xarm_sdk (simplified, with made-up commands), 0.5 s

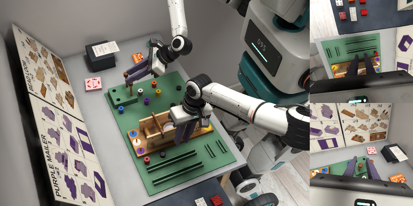R 556 -217 158, 71 -28 -65, -36 -93 0, 36. L 472 129 157, 15 1 -99, 99 8 15, 22. Base. Camera 758 681 1114, -20 -60 -78, -95 32 0
right.set_servo_cartesian([556.2, -216.7, 158.1, 179.8, -49.8, -21.1])
right.set_gripper_position(242)
left.set_servo_cartesian([472.0, 128.8, 156.6, 171.3, 0.0, 94.4])
left.set_gripper_position(145)
base.move(0.0, 0.0, 0.0)

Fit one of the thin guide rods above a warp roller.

right.set_servo_cartesian([556.9, -218.2, 144.8, 179.7, -49.8, -21.1])
right.set_gripper_position(203)
left.set_servo_cartesian([472.0, 129.1, 156.7, 171.3, 0.0, 94.4])
